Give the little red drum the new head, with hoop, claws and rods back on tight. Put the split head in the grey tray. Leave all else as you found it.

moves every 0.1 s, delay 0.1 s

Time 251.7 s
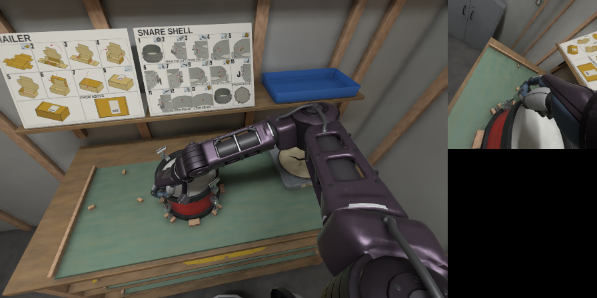C546 R457622321499600500403499525000t528565579i524585604m505534553r492531549l482531546e544561325 E478546

R510500521i499504499
R519500513i497506498
R523500503i496503499
R520500490
R512500480i499499501
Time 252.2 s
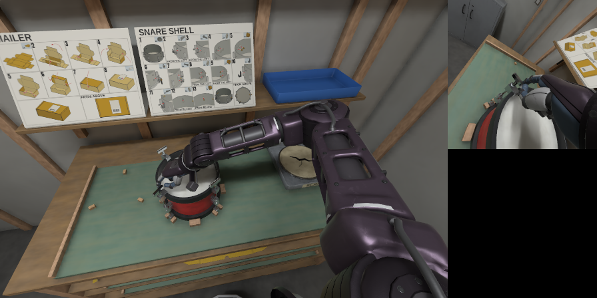C546 R462622328499600500403499525000t528565579i525596600m505534553r492531549l482531546e550560324 E478546

R501499476i500496502
R489499478i501497502
R481500485i501496502e481501504
R476500494i502498501
R478500506i502499500
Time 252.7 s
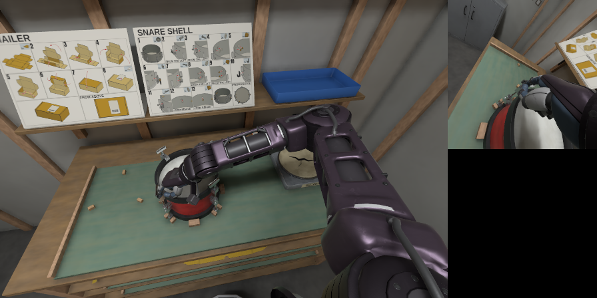C546 R461623319499600500403499526000t528565579i522591603m505534553r492531549l482531546e548562324 E478546

R484500516i503504498
R495500521
R506500521
R516500516i499504498
R522500507
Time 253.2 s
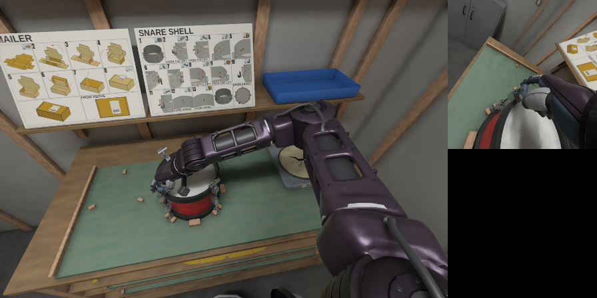C546 R457623326499600500403500524000t528565579i527592602m505534553r492531549l482531546e544560325 E478546

R522500495i498499501
R517500484i497496502
R507500478i498494503
R495500476i499496502
R485500482i501496502
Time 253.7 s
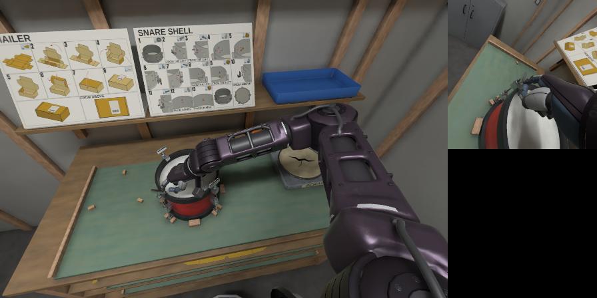C546 R465623323499600500403499525000t528565579i523595601m505534553r492531549l482531546e552561323 E478546

R477500490i502497501e478499505
R477500501i502499500e478496505
R481500512i502501500e483497503
R491500520i502503499
R502499523i501504499
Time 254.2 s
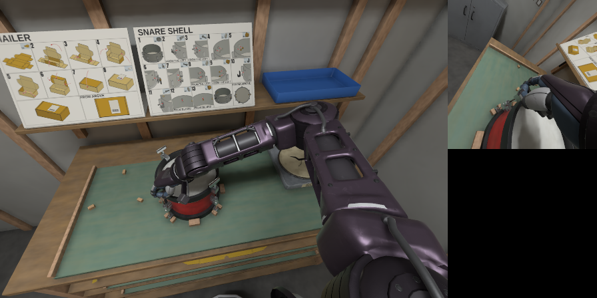C546 R456623321500600500403500525000t528565579i524586604m505534553r492531549l482531546e543561325 E478546

R512500519
R520500512i497504498
R523501500i496502499
R520500489i497499500
R512500480i498499500
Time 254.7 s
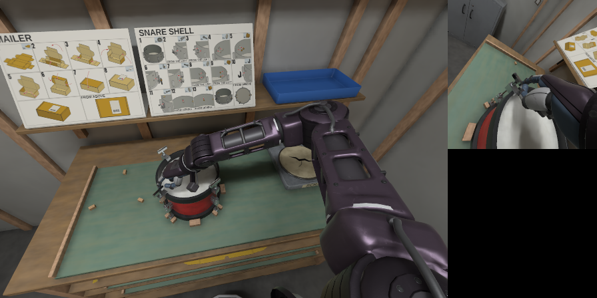C546 R462623328499600500403499525000t528565579i525597600m505534553r492531549l482531546e550560324 E478546

R500500476i500498501
R489500478i501498501
R480500485i501498501
R478500494i503497501
R481499502i502498501e483496504
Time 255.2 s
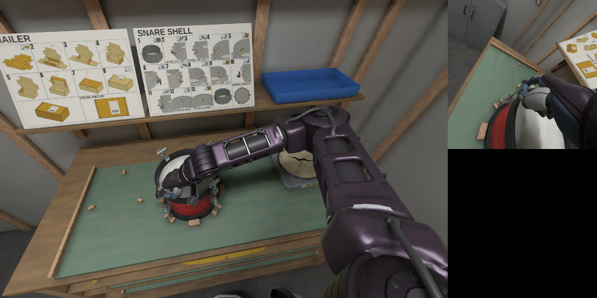C546 R461624319499600500403499526000t528565579i521592602m505534553r492531549l482531546e548563324 E478546

R488499506i503500500
R494499506
Ri501504499
R500500501
Ri500506499
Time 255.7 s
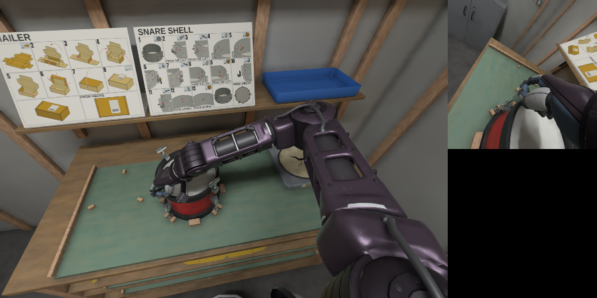C546 R456623321499600500403500525000t528565579i525587603m505534553r492531549l482531546e543561325 E478546

Ri499506498
Ri499506498
Ri498505498
Ri498506498
hold
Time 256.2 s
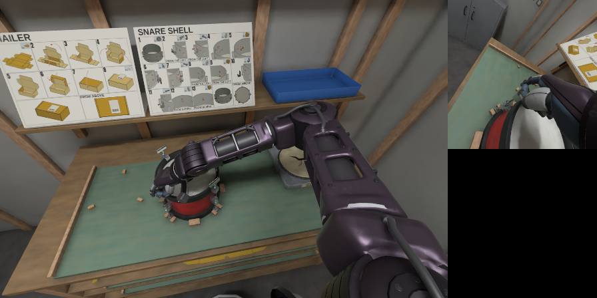C546 R457623321499600500403499525000t528565579i526591603m505534553r492531549l482531546e544561325 E478546

R499498500i497506498
R500490498i497506497
R501482501500501500500i497506497
R500480515500505498500
R498482531499508497500i500498501
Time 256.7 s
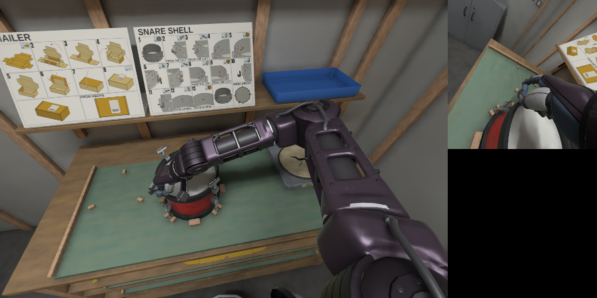C546 R457619321499600500403499525000t528565579i524597600m505534553r492531549l482531546e544559325 E478546

R496488544498511496500i501494502
R496493552498513496500
R496496555498514495500i501497501e483493502
R496497554499513495500e479494502
R496499548499512496500
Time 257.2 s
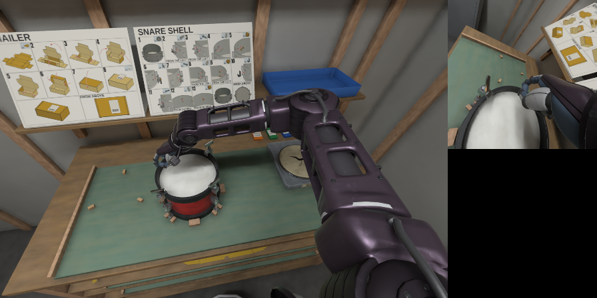C546 R456614343506600496410507543000t528565579i524593601m505534553r492531549l482531546e540554326 E478546

R497504539500510497500
R498514523500506498500
R498520508
R492515497
R487506494
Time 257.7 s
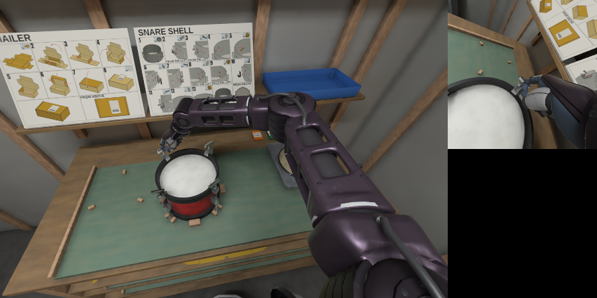C546 R455619360510599493417512554000t528565579i524593602m505534553r492531549l482531546e531557326 E478546

R481500498
R480499506
R486499515
R495500520
R507500519i499505498
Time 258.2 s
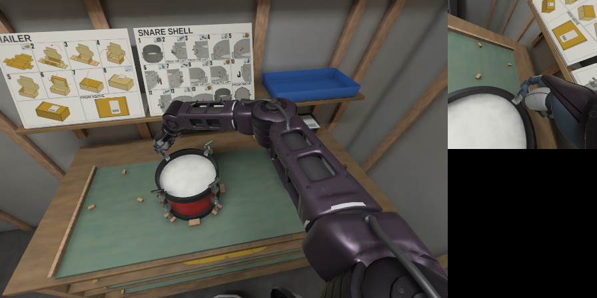C546 R448620362510599493417512554000t528565579i525589603m505534553r492531549l482531546e522560326 E478546

R517500514i498505498
R523500503e520495503
R522500492
R515499482i498500500
R506499477
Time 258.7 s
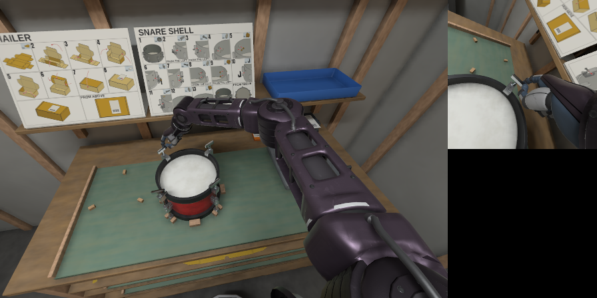C546 R455621366510599493417512554000t528565579i525598599m505534553r492531549l482531546e528559326 E478546

R494499477i500497502
R484499482i501495502
R477500491i501495503
R475500500i503495502
R480500511i504499501
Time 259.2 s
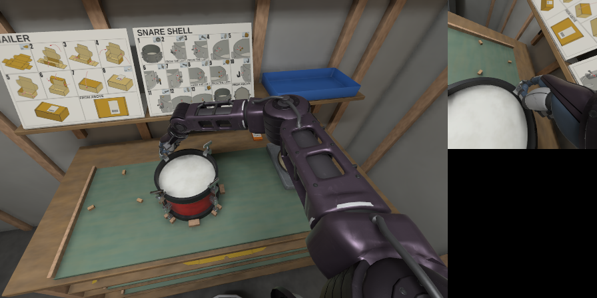C546 R452621359510599493418512555000t528565579i519591602m505534553r492531549l482531546e527558326 E478546

R489500519i504501500
R501500521i504506498
R512500520i501508498
R521500512i500508498
R525500502i497506498e523495503
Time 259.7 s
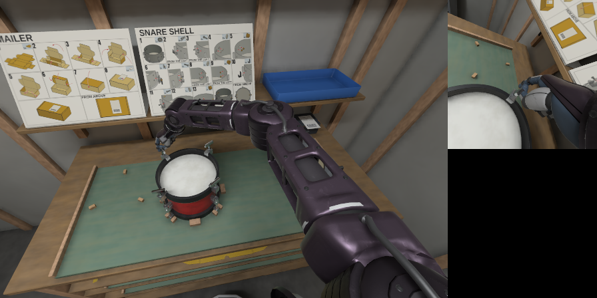C545 R449621366510599493416512554000t528565579i529588603m505534553r492531549l482531546e523561326 E478546

R521500488i497503499e523492503
R512500479i497501499
R499500476i497499500
R487500479i498497501
R479499487i500494502
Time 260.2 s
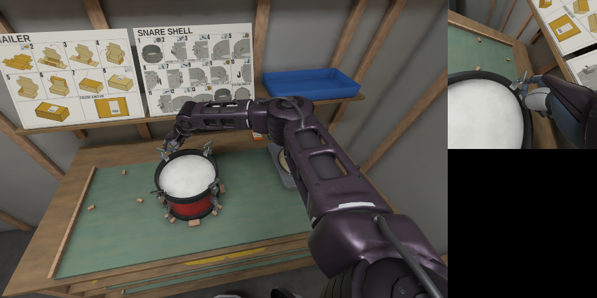C546 R456621361510599493417512555000t528565579i523598599m505534553r492531549l482531546e531558326 E478546

R475499496
R478499508i504498501
R486500517i503502500
R497500522i503506499
R508500521
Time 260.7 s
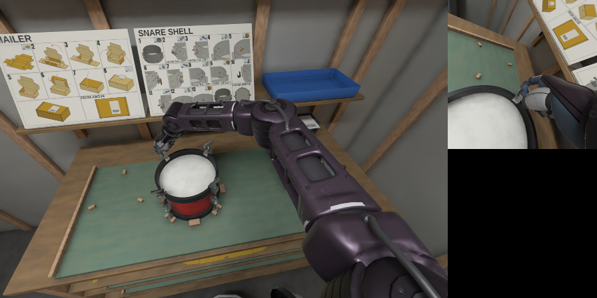C545 R448621362510599493417512554000t528565579i524587604m505534553r492531549l482531546e522560326 E478546

R518499514
R523500504i499503499
R522500492i498502499e524493503
R516500482i497499500
R504499477i497496501
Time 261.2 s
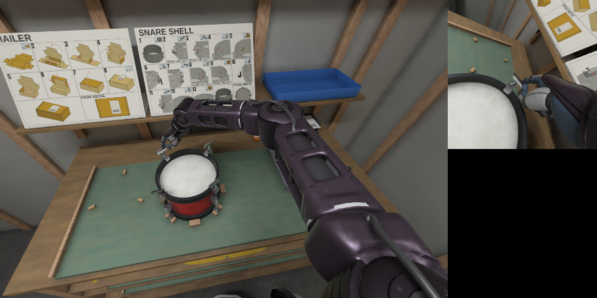C546 R455622366510599493417512554000t528565579i527598599m505534553r492531549l482531546e528560326 E478546

R493499477i498496502
R483499484i500496502
R477499493i501496502
R476500504i502496501
R482500513i502499500
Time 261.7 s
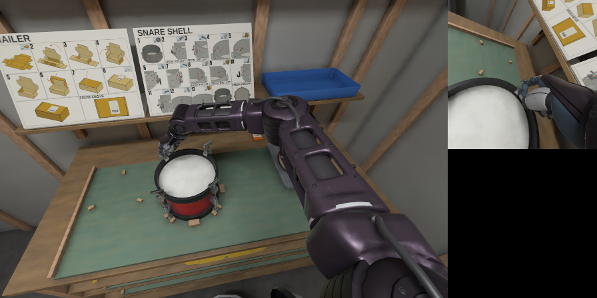C546 R451621358510599493417512555000t528565579i521591603m505534553r492531549l482531546e527558326 E478546

R492500520i503501499
R503500523i503505499
R514500518i501507498
R522500511i498507498
R524500498i497504499
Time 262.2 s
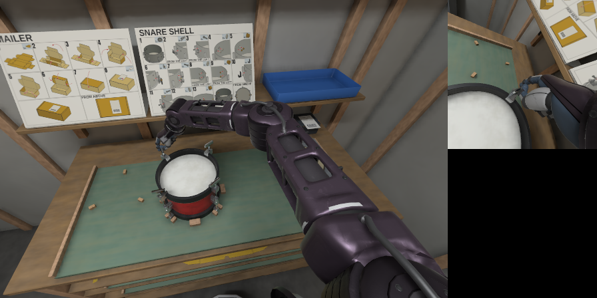C546 R450622366510599493417512554000t528565579i528590602m505534553r492531549l482531546e523561326 E478546

R520499487e523492503
R510499479i497499501
R498499477
R486500481i500497501
R480499488i501496502
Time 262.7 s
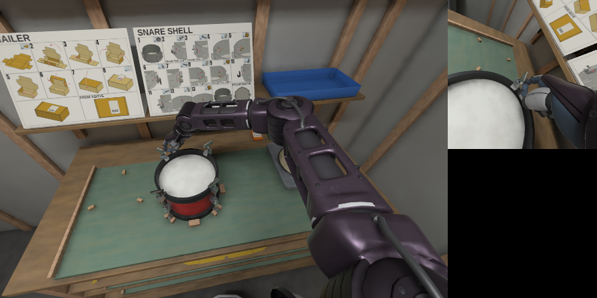C546 R456622360510599493417512555000t528565579i522597600m505534553r492531549l482531546e531558326 E478546

R479499495i502496501
R483499502
R491500504i503500499
R497500503i503502499
Ri503504499
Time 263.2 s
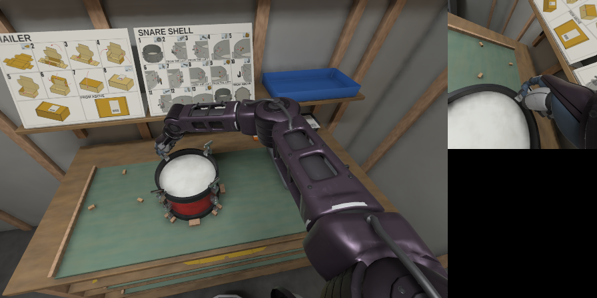C546 R449622359510599493417512555000t528565579i522586603m505534553r492531549l482531546e525559326 E478546

Ri502505498
Ri501506498
Ri501507498
Ri500508498
Ri500508498
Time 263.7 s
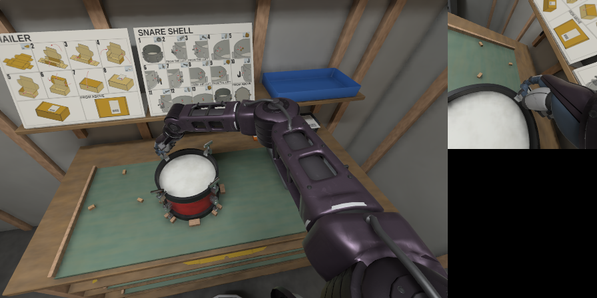C546 R449622360510599493417512554000t528565579i525587603m505534553r492531549l482531546e524559326 E478546

Ri500508497
Ri499508497
R499494499i499508497
R501486498
R510481500
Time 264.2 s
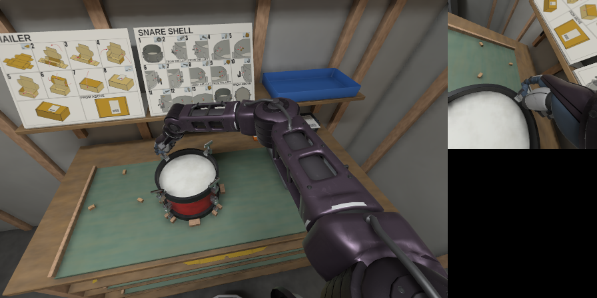C546 R449621359510599493417512554000t528565579i525593602m505534553r492531549l482531546e525559326 E478546

R524480502i498503498
R537486504i499498501e535488501
R547492506i500495502
R552497507i500495502
R553499507
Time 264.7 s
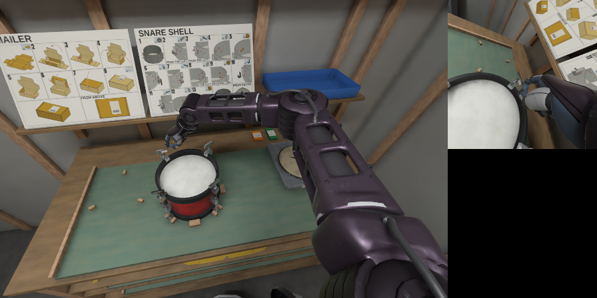C546 R463615361510599493417512555000t528565579i524596601m505534553r492531549l482531546e538555326 E478546

R553499507
R553499507
R549500507e535498489
R543503506
R530510504
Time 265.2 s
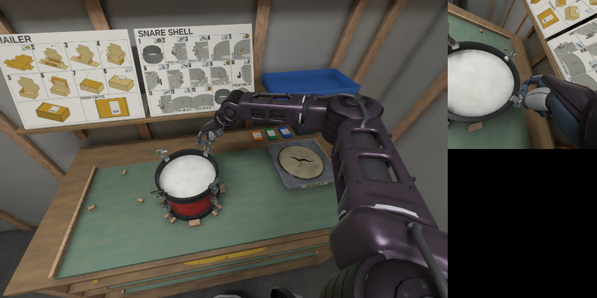C546 R489614365510599493417512555000t528565579i524593602m505534553r492531549l482531546e560555321 E478546

R515518501
R500518499
R489510496
R483503498
R481500505
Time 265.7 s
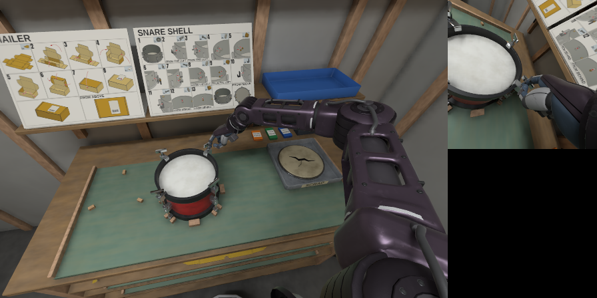C546 R496621366510599493417512554000t528565579i524593602m505534553r492531549l482531546e563557319 E478546

R485499513
R492499519
R503499520
R514500517i499506498
R521500508i498503499
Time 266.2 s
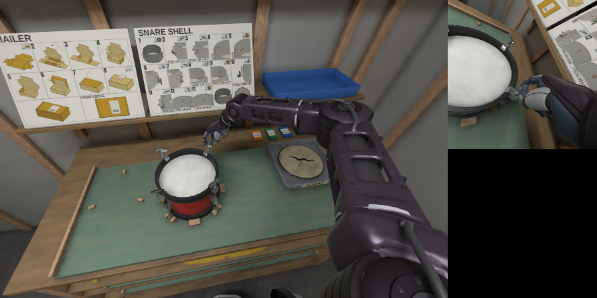C546 R492621372510599493417512554000t528565579i526591602m505534553r492531549l482531546e557559322 E478546

R523500496i497501500
R518499485e520494493
R509499478i498498501
R497499477
R485500480i500496502
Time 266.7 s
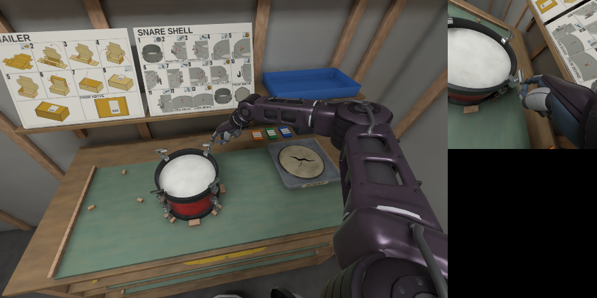C546 R500621370510599493417512555000t528565579i523598600m505534553r492531549l482531546e564557319 E478546

R479500489i501495502
R475500499i502495502
R479499510i502498500
R487499519i503501500
R499499522i504506498
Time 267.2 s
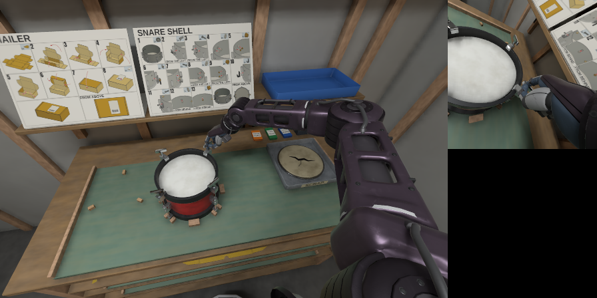C546 R491621367510599493417512555000t528565579i521584604m505534553r492531549l482531546e559558321 E478546

R510500521i502507498
R519500513i500508497
R523500502i497504499
R521499490
R513499481i497499501
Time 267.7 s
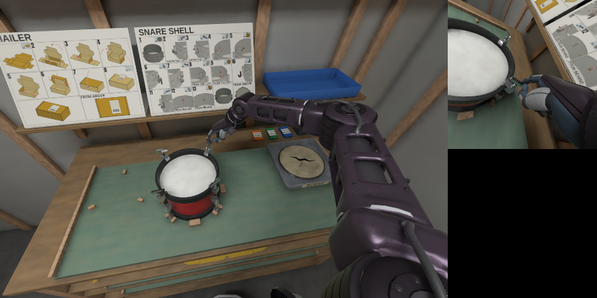C546 R497621374510599493417512554000t528565579i527596600m505534553r492531549l482531546e560559321 E478546

R502499477i498498501e514494494
R490499478i499497502e505494498
R481499486i501495502
R475500495i501496502
R477499506i502499500
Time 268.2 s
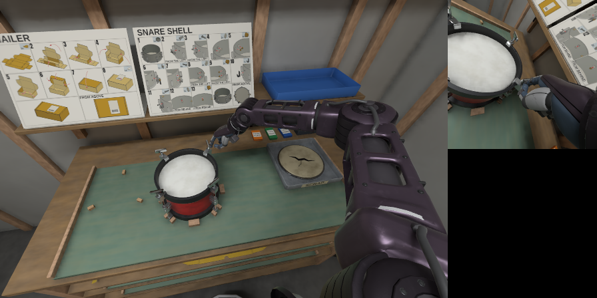C546 R496621366510599493417512555000t528565579i521593602m505534553r492531549l482531546e563557319 E478546

R483500515i503499500
R494500521i503503498
R505500522i502505497
R515499517i500506497
R522499507i498505498
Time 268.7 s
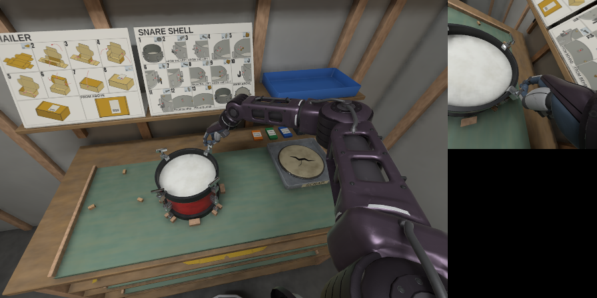C546 R492621373510599493417512554000t528565579i527588603m505534553r492531549l482531546e557559323 E478546

R523499496i497502500
R517499484i498500500
R507499478i497498501e517494493
R496499477i498496502
R485500483i500495502
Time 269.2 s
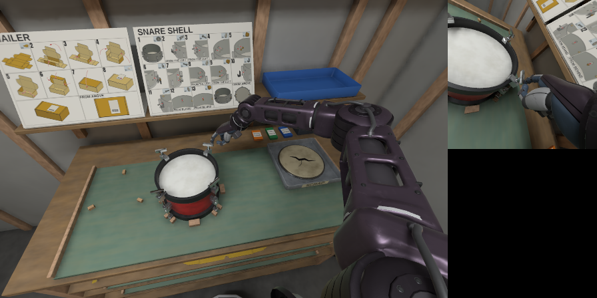C546 R499621369510599493417512555000t528565579i524598599m505534553r492531549l482531546e564558319 E478546

R477500491i501496502
R476500501i502498502
R480499512i502499501
R489499519i503502500
R500500522i502505498
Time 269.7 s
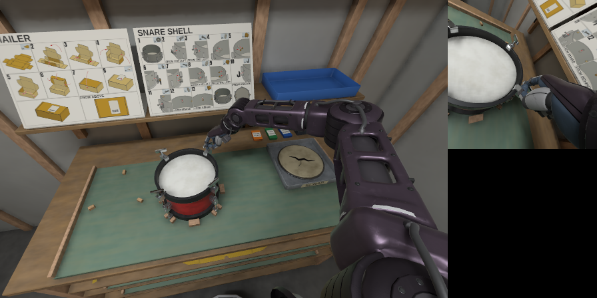C546 R491622368510599493417512555000t528565579i523586604m505534553r492531549l482531546e559558322 E478546

R511500519i501507498
R520500512i500506498
R523500501
R521500489i498500500
R513500481i497498501e520494492
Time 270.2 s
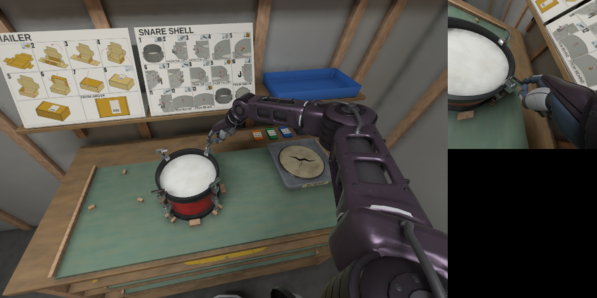C546 R497622374510599493417512554000t528565579i528596600m505534553r492531549l482531546e560560321 E478546

R501500477i497496502
R489499479
R480499486i500495502
R478499495i501497501
R481499503i502499500
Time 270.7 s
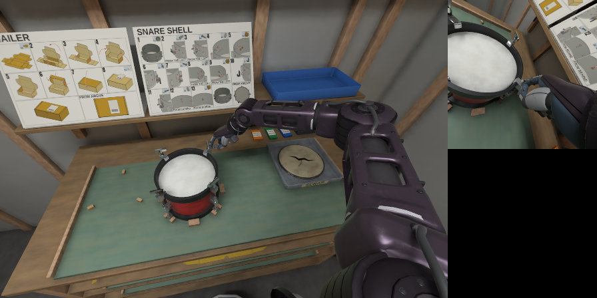C546 R496621366510599493417512555000t528565579i521591603m505534553r492531549l482531546e563557319 E478546

R487499506i502500500
R494499505i502502499
Ri502503499
R500499501
Ri500505498
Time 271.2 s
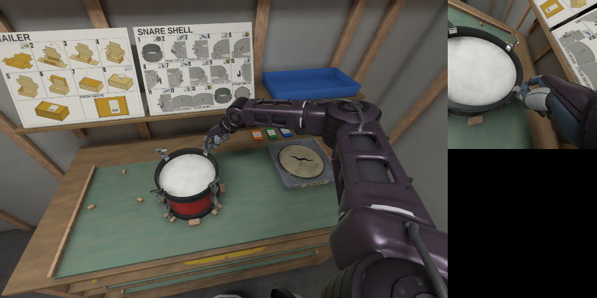C546 R491621367510599493417512554000t528565579i524585604m505534553r492531549l482531546e559558321 E478546

Ri500506498
Ri500507498
Ri500508497
Ri499509497
Ri499510496
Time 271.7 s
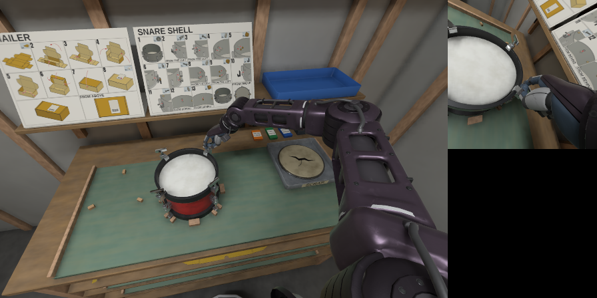C546 R491621367510599493417512554000t528565579i525587603m505534553r492531549l482531546e559558321 E478546

R499498500
R500491499i499508497
R502482496
R507479483500498500500i498506498
R512483466500495500500i499502500
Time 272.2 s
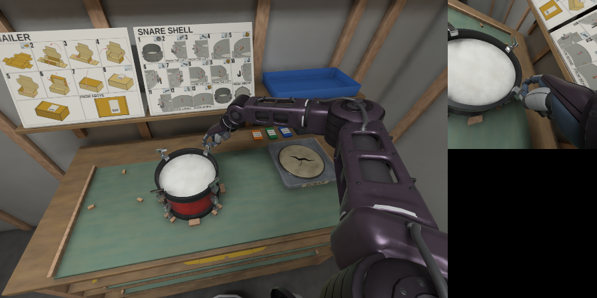C546 R492618367510599493417512554000t528565579i525596600m505534553r492531549l482531546e561556321 E478546

R517489453500493500500i500496502e533491484
R519495446500492500500
R519498443500491500500i501495502
R518500443499491500500
R517501448499492500500
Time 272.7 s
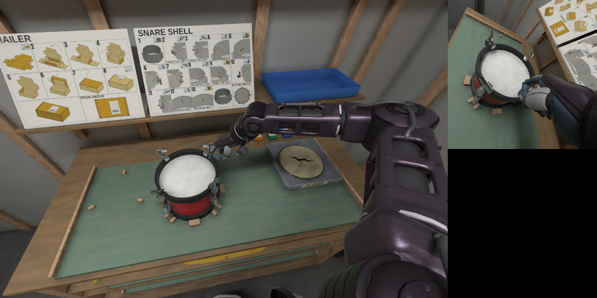C546 R500614345510599495411511544000t528565579i524594602m505534553r492531549l482531546e576554312 E478546

R515505455499493500500i500499500
R509514470499495499500
R503521484
R494517493
R487508496500500500500
